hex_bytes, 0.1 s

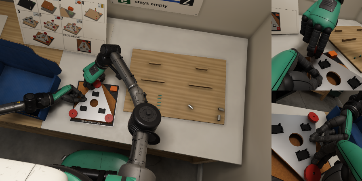R -183 1096 385, 0 100 0, -85 0 -53, 34, tips 15 20 124, 24 69 126, 7 69 126, -10 40 66, -21 39 59. L -241 1103 308, 74 61 -28, -35 1 -93, 0, tips 16 -50 122, 17 -56 127, 6 -45 63, -10 -43 56, -22 -42 51. Base. Camera 1146, 0 95 31, 100 0 0

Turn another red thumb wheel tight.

800800800800800800D258008497E67FE7E28018017E17F48008007DA7F97FF7E1800800800800800800FFF800800800800800800800800800800800800800800800800800800
